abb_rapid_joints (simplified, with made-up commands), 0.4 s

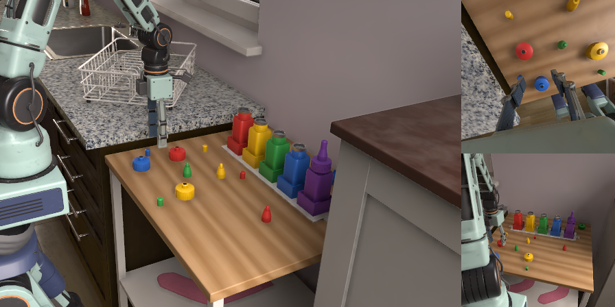R joints -31 24 -9 119 6 37 23, 410 165 94, 0 0 -100, -8 -100 0, 66. Torso joints 401. Base. Camera -85 -1015 700, 47 75 -46, 86 -51 5
MoveAbsJ [-31.0,23.7,-8.6,119.4,5.6,37.1,23.3], v10, fine, tool0;
g_MoveTo 65.7;
Set_torso [401.0];
Set_base [0.0,0.0,0.0];

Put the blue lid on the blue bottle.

MoveAbsJ [-32.4,23.7,-6.3,127.8,5.7,28.5,21.9], v150, fine, tool0;
Set_base [-0.1,0.0,0.0];
